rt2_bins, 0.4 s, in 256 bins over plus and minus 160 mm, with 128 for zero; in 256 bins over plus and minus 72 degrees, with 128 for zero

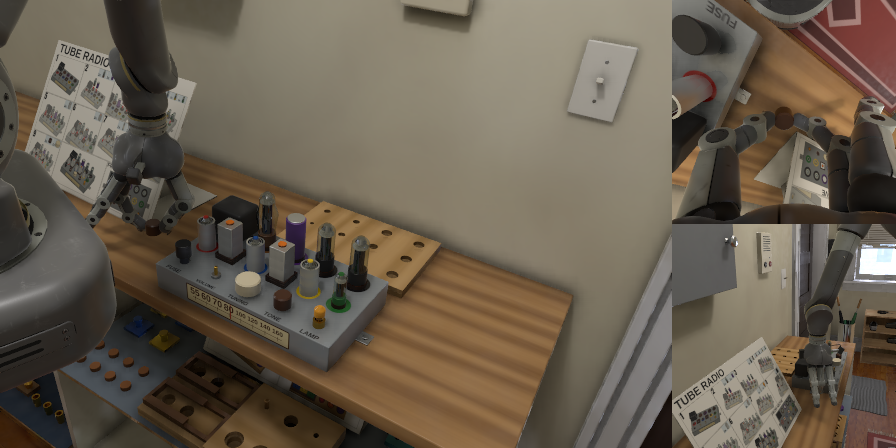R 371 380 69, -4 4 -100, -76 65 5, 21, tips 0 -23 175, 30 104 173, 0 21 177, -30 107 171. Base. Camera 53 -463 610, 57 63 -52, 77 -63 7

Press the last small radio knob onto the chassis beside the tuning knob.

0 121 75 174 128 128 123 245 128 128 128 128 128 129 128 128 128 128 126 129 128 128 128
